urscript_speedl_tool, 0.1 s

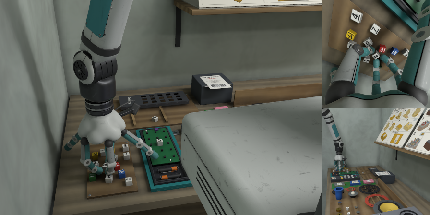R -133 447 566, 0 100 0, -17 0 -99, 23, tips 0 -20 147, 113 -37 129, 11 16 147, -12 16 147, -112 -37 129. Base. Camera 1289, 0 46 89, 100 0 0

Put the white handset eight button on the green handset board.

speedl(in_tool([0.000, 0.000, 0.000, 0.00, 0.00, 0.00]), a=5)
rq_move(220)
set_thumb([0.000, 0.025, -0.003])
set_index([0.000, 0.000, 0.000])
set_middle([0.000, 0.000, 0.000])
set_ring([0.011, -0.017, 0.004])
set_little([0.000, 0.000, 0.000])
set_base([0.000, 0.000, 0.00])
